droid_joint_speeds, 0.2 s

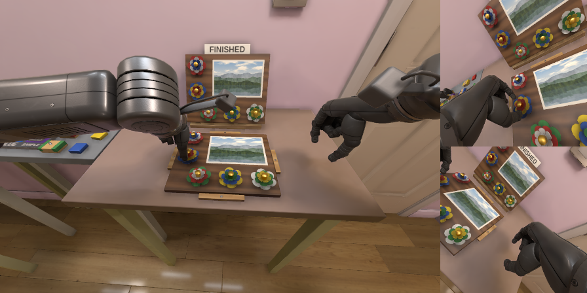R joints 128 59 -78 121 -94 86 -130, 492 -201 938, 0 0 -100, 97 24 0, 25, tips 15 19 124, 15 75 126, 6 43 74, -10 40 66, -21 39 60. L joints 128 35 -90 118 73 -98 95, 522 114 889, 2 0 -100, -96 -28 -2, 16, tips 15 -25 124, 15 -69 125, 7 -44 74, -10 -40 66, -21 -39 60. Torso joints 104. Base. Head 3 26. Camera 239 4 1169, 73 5 -68, 5 -100 -2

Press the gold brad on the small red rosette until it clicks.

[0.00, 0.00, 0.00, 0.00, 0.00, 0.00, 0.00, 0.74, 0.000, 0.000, 0.000, 0.000, 0.000, 0.000, 0.000, 0.000, 0.000, 0.000, 0.000, 0.000, 0.000, 0.000, 0.000, -0.02, 0.00, 0.02, -0.04, 0.08, -0.01, -0.05, 0.85, 0.000, 0.003, 0.000, 0.000, -0.003, 0.000, -0.005, 0.001, 0.002, 0.000, 0.001, 0.009, 0.004, 0.000, 0.000, 0.000, 0.000, 0.000, 0.00, 0.00, 0.00]
